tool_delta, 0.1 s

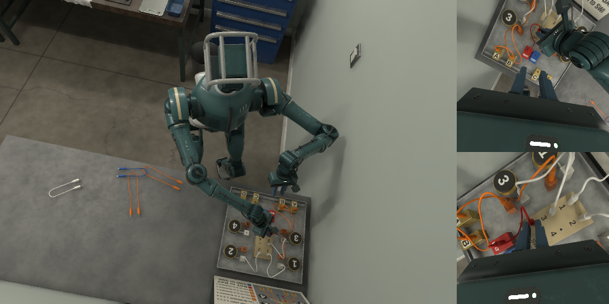R 363 1343 193, 50 82 -28, -49 0 -87, 11. L 360 1147 337, 4 94 -34, -99 0 -13, 27. Base. Camera 2203, 11 91 41, 99 -12 0

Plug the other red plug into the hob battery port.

R498500502500500500489 B500500500
